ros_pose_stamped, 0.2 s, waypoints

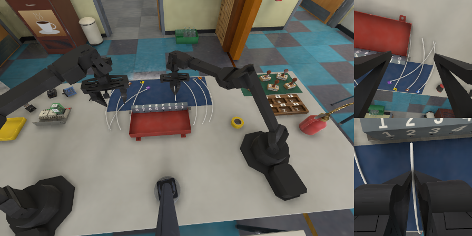R 472 -138 56, -20 4 -98, 16 99 0, 2. L 328 136 214, -2 1 -100, 2 100 1, 66. Camera -91 -16 654, 55 -13 -83, -23 -97 0
right_pose: {position: {x: 0.4722, y: -0.1381, z: 0.0563}, orientation: {x: -0.078, y: -0.992, z: -0.010, w: 0.101}}
right_gripper: {position: 0.0023}
left_pose: {position: {x: 0.3283, y: 0.1364, z: 0.2136}, orientation: {x: -0.008, y: -1.000, z: -0.007, w: 0.009}}
left_gripper: {position: 0.0660}

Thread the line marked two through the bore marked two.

right_pose: {position: {x: 0.4744, y: -0.1355, z: 0.0404}, orientation: {x: -0.078, y: -0.992, z: -0.014, w: 0.096}}
right_gripper: {position: 0.0000}
left_pose: {position: {x: 0.3283, y: 0.1363, z: 0.2138}, orientation: {x: -0.008, y: -1.000, z: -0.008, w: 0.009}}
